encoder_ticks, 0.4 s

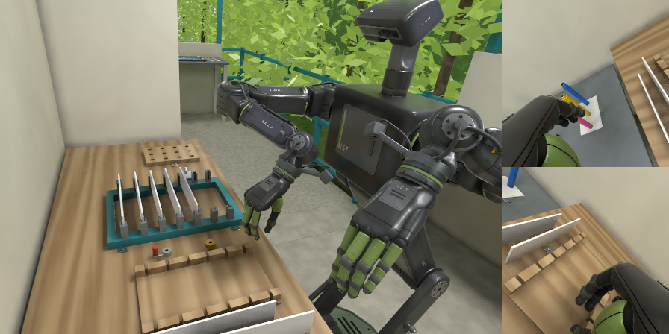R joints 92 12 -101 123 47 -87 102, 378 49 961, 5 0 -100, 97 23 5, 23, tips 15 28 124, 24 66 126, 7 66 125, -10 40 66, -21 39 59. L joints 106 89 -78 139 78 -92 61, 349 339 1106, 0 0 -100, -97 -25 0, 96, tips 15 12 123, 21 -106 124, 4 -106 125, -13 -107 122, -28 -104 102. Torso joints 435. Base. Camera 666 615 1434, -36 -83 -43, -93 37 7
3100,2190,900,3450,2581,1054,3205,23,15,28,124,24,66,126,7,66,125,-10,40,66,-21,39,59,3256,3062,1159,3625,2938,1006,2748,96,15,12,123,21,-106,124,4,-106,125,-13,-107,122,-28,-104,102,435,0,0,2048

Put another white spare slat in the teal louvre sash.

3114,2169,897,3334,2612,1261,2983,23,15,28,124,24,67,126,7,66,125,-10,40,66,-21,39,59,3256,3062,1160,3624,2939,1005,2747,96,15,12,123,21,-106,124,4,-106,125,-13,-107,122,-28,-104,102,435,0,0,2048
